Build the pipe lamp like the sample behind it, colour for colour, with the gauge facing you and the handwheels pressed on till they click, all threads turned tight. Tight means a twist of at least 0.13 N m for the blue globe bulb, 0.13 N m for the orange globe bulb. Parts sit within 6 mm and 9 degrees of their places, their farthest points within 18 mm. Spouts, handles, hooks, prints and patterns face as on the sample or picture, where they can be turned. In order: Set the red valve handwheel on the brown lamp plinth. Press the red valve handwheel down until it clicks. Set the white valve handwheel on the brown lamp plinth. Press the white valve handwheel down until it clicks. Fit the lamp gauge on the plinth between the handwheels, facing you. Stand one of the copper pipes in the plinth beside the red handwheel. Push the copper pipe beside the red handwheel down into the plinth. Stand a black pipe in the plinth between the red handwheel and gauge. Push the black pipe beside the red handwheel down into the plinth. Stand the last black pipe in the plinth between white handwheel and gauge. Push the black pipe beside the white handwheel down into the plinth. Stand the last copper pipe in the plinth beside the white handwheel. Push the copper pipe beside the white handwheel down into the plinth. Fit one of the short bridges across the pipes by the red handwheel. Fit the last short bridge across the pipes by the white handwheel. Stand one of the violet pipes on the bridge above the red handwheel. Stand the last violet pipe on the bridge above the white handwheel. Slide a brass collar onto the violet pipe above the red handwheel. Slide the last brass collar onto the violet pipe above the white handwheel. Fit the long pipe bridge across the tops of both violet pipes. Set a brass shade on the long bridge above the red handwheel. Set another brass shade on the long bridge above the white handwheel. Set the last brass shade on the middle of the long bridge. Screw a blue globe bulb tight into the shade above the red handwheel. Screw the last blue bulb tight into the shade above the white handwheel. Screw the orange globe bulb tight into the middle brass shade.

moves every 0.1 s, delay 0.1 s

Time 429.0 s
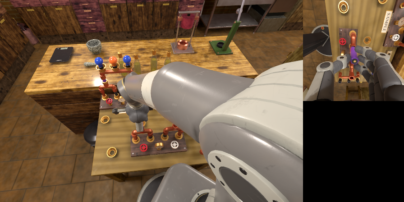C555 R485657331501600505491496599018t500481676i530512677m500522679r470512677e524526262 E532555

R500507500i500502500
R500506500
R501504499m500488496
Rt500508498i500499500m500487496r500499500
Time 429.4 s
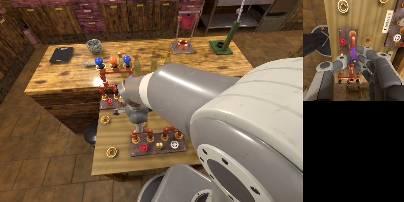C555 R485659331501600505491495599018t500480676i530513677m500522679r470513677e523526263 E532555

R500501500t500509497i500498500
Rt500510496i500497499r500498499
Rt500509497i500499499m500488496
R500504500t500507498m500489497r500500499
